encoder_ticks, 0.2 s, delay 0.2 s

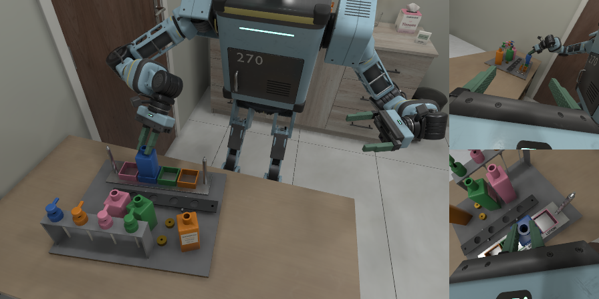R joints 60 52 -54 127 -153 93 73, 491 -277 946, 61 -17 -77, -26 -96 0, 22. L joints -4 36 36 122 -54 77 -59, 331 324 1052, 38 -92 -7, -92 -39 8, 110. Torso joints 468. Base. Camera 1041 139 1560, -70 -20 -69, -30 95 3
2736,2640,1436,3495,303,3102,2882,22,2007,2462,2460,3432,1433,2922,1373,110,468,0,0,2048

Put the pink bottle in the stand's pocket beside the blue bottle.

2737,2640,1436,3496,304,3104,2882,38,2007,2462,2460,3432,1433,2922,1373,110,468,0,0,2048
